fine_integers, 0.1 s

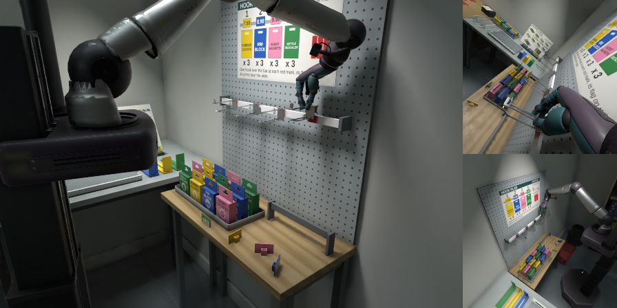R 639 138 455, 0 5 -100, -26 96 5, 0, tips 14 39 125, 24 52 126, 6 55 125, -10 42 56, -22 42 51. Base. Camera 84 -668 606, 34 89 -31, 93 -35 0
63860,13818,45491,-4182,31046,811,0,1448,3862,12487,2433,5221,12606,575,5456,12493,-989,4190,5599,-2191,4211,5058,0,0,0

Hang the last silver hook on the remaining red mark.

64092,13844,45531,-4162,31023,838,0,1612,4914,12153,2209,4607,12428,553,5054,12293,-1039,4136,5675,-2126,4131,5083,-8,11,0
